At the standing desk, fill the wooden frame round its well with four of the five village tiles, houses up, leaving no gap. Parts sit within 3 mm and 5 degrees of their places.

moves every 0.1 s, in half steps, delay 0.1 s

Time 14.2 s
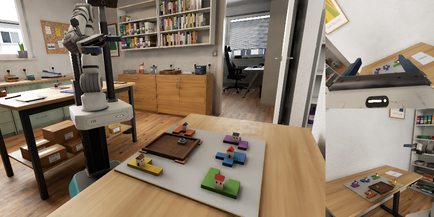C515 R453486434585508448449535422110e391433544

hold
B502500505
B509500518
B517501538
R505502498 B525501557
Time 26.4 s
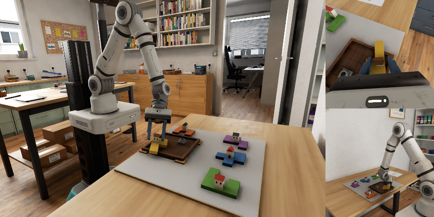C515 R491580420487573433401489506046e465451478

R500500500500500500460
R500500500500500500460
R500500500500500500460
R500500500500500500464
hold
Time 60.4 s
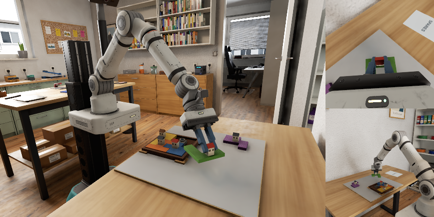C515 R535571379528577442411499455021e468463460

R497496532503462500500
R497498535501460501500
R497498535501460501500
R496496534503462500500
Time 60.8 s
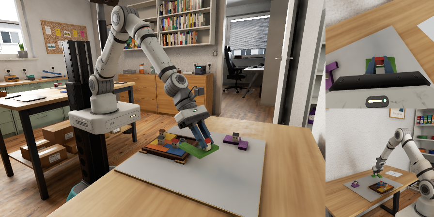C515 R534571385541577452425499434021e463459460

R495496535503462500500
R496496537500462500500
R496498537500462500500
R497498535501462499500
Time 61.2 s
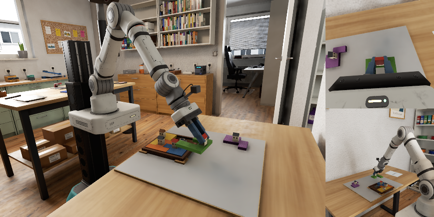C515 R533570392553578466446500416021e458456460

R496496534501462499500
R495496535499460499500
R494496538499460499500
R494496538500462497500
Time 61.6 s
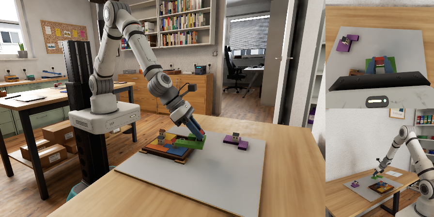C515 R532569401562577484476500403021e455455459

R493496537500462497500
R493496537499462499500
R493496537500462500500
R493496537500462500500
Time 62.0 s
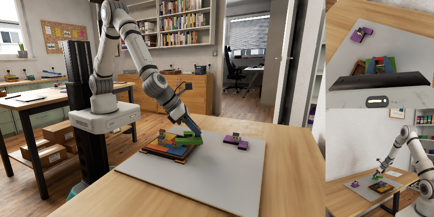C515 R531568408565576500500500400021e453455458

R493496537500460497500
R493494537500460497500
R490494536500462500500
R490496536500462500500
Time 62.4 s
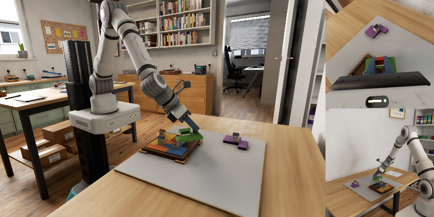C515 R530567415563576518528500404021e453456457

R490496536500462500500
R490496536500462500500
R490496536500462500500
R490496536500460500500
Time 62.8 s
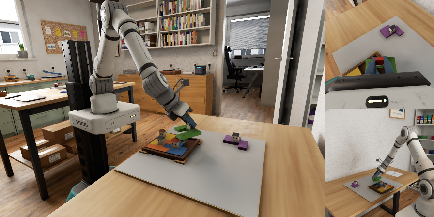C515 R527567424554576537557499418021e454457456

R489496535500460500500
R487496536500462500500
R487498534500464500500
R488502531501464501500
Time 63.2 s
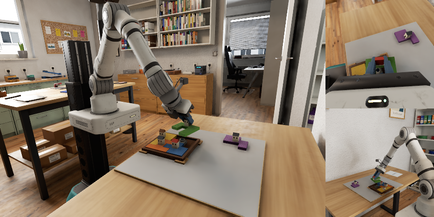C515 R525566431544576549575499434021e456458456

R491516525501470501500
R494528520500478500500
R495542513500486500500
R497544506
